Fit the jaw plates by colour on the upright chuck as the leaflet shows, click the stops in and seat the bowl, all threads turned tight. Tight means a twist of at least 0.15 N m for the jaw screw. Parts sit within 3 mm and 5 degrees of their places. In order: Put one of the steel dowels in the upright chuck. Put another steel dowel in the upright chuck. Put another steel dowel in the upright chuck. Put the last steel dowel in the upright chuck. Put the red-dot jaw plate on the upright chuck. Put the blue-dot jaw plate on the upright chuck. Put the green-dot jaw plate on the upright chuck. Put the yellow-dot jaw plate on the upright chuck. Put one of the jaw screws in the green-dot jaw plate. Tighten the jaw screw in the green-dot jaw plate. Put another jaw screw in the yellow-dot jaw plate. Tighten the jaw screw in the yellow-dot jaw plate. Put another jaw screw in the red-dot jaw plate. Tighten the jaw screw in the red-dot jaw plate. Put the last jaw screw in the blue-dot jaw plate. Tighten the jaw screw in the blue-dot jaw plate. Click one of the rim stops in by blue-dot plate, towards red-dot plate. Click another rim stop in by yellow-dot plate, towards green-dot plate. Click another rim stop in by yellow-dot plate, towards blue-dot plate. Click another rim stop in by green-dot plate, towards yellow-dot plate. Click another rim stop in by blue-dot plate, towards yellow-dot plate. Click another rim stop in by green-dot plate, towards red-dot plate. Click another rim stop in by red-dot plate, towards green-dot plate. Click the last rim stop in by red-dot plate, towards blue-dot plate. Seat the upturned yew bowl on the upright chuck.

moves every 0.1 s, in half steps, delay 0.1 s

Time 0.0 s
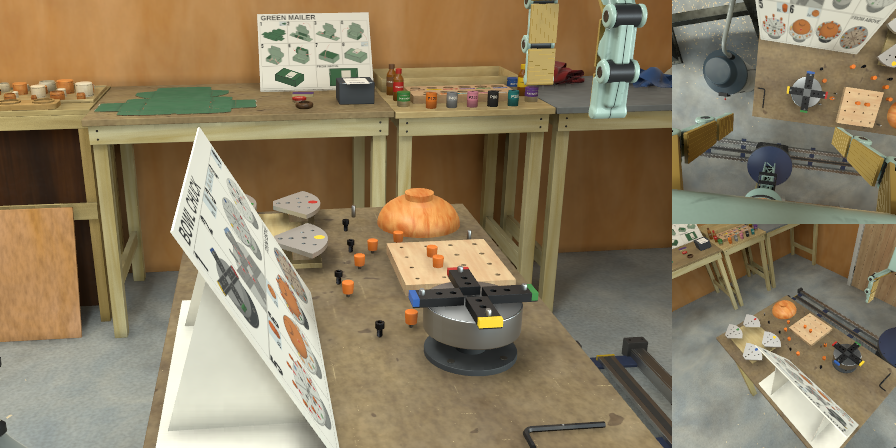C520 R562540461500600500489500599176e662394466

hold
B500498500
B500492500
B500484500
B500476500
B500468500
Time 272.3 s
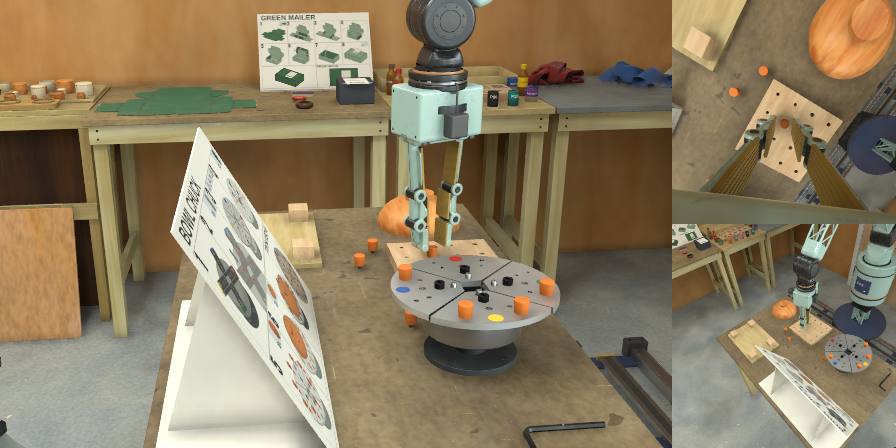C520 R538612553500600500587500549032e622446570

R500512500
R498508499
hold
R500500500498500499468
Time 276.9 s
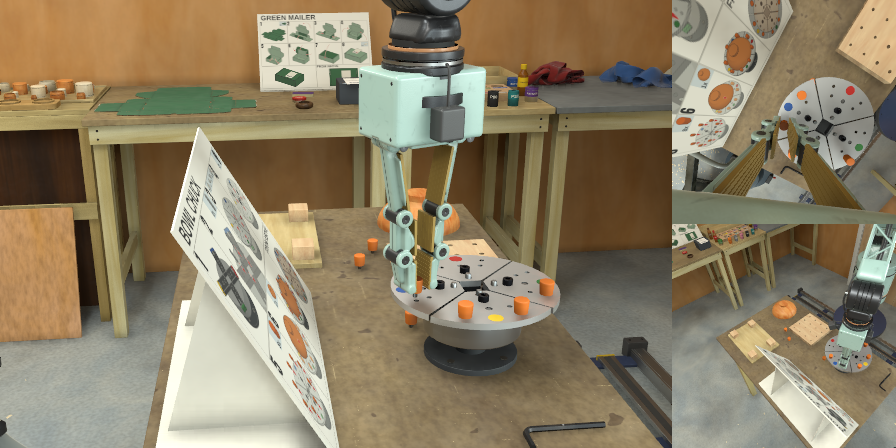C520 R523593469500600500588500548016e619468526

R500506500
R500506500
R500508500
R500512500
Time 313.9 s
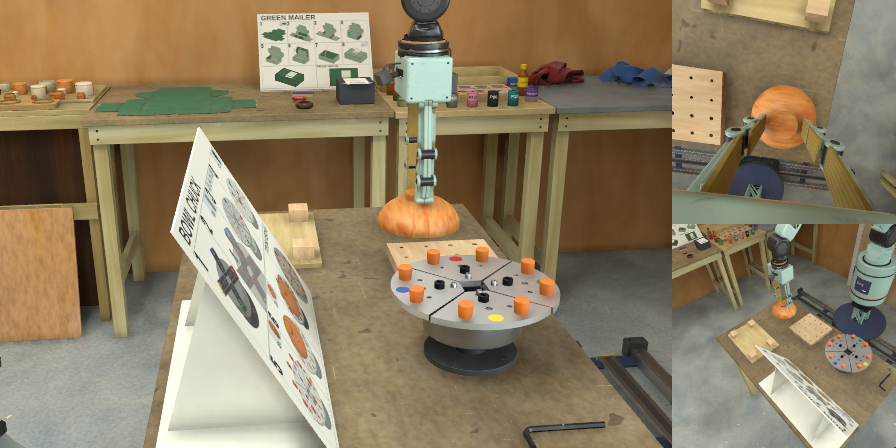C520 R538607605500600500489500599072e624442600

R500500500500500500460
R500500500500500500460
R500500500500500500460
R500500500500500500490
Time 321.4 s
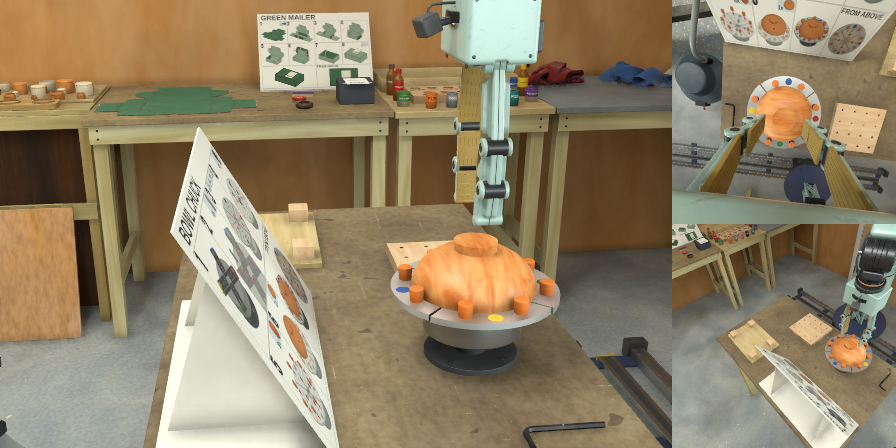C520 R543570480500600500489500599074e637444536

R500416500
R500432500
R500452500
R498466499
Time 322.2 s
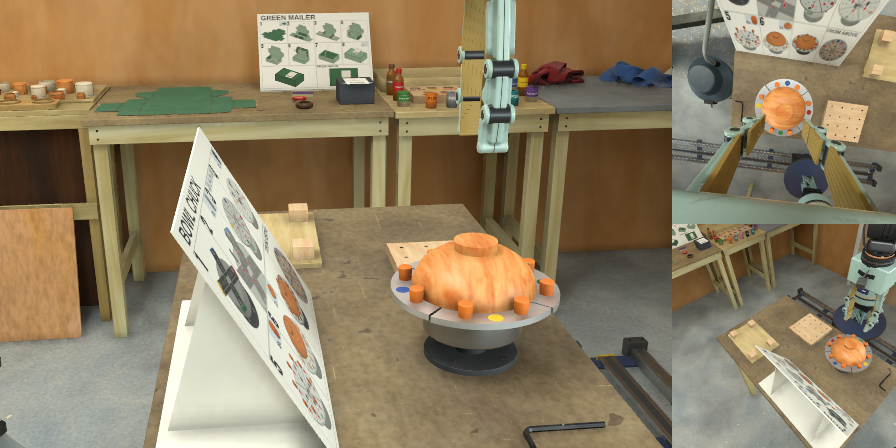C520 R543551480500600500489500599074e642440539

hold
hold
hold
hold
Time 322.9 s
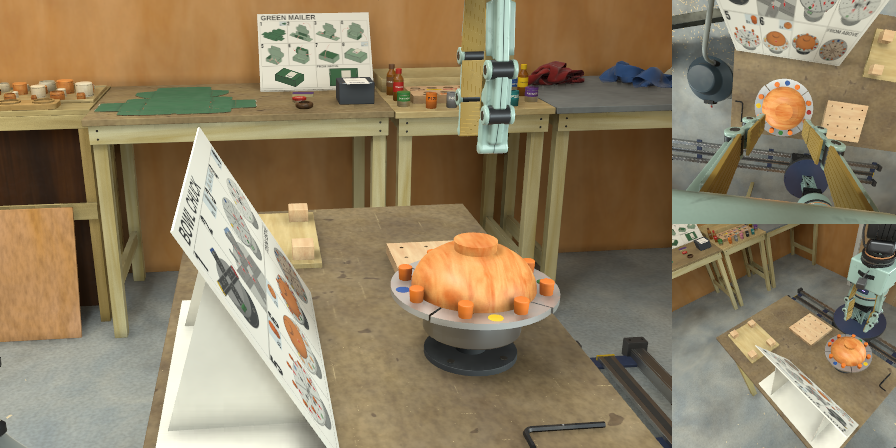C520 R543551480500600500489500599074e641440539

done
